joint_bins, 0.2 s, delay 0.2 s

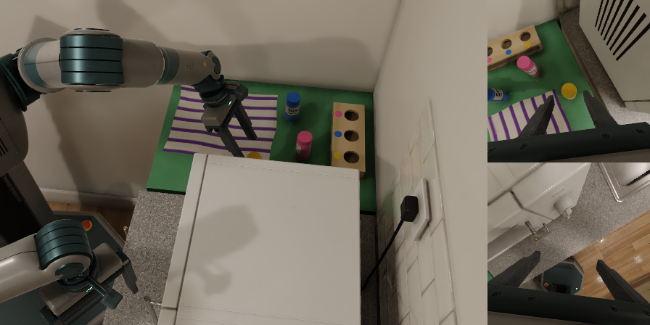R joints 108 11 -89 80 -74 97 -111, 628 12 1129, 0 0 -100, 0 -100 0, 128. L joints 130 -5 120 130 102 49 76, 474 530 1022, 38 18 -91, 41 -91 0, 66. Torso joints 695. Base. Camera 1055 -33 2091, -42 40 -82, 68 73 1

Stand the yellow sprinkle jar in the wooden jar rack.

128 128 128 127 128 128 128 255 116 132 134 122 143 129 123 132 128 128 128 128
